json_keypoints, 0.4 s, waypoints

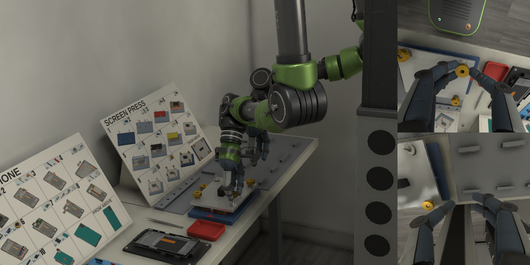R 292 -94 895, 0 0 -100, -1 -100 0, 32, tips 0 -25 145, 12 24 146, -12 24 146. L 276 119 883, 0 0 -100, -12 99 0, 17, tips 0 17 145, 12 -18 147, -12 -17 147. Base. Camera -354 1346 1599, 47 -80 -36, -87 -48 -8
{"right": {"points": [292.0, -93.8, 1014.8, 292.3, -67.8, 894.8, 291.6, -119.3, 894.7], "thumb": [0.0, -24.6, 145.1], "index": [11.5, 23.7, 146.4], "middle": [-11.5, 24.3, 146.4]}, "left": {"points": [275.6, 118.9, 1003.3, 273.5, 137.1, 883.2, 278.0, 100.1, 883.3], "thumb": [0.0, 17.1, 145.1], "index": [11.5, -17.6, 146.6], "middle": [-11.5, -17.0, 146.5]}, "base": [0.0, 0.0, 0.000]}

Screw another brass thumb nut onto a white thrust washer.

{"right": {"points": [291.8, -93.7, 1014.9, 292.0, -67.6, 894.9, 291.3, -119.3, 894.8], "thumb": [0.0, -24.9, 145.2], "index": [11.5, 23.6, 146.5], "middle": [-11.5, 24.0, 146.3]}, "left": {"points": [276.7, 120.1, 999.5, 275.4, 131.0, 879.5, 278.1, 108.6, 879.5], "thumb": [0.0, 9.3, 142.5], "index": [11.5, -10.9, 144.6], "middle": [-11.5, -10.4, 144.5]}, "base": [-0.2, 0.0, 0.000]}
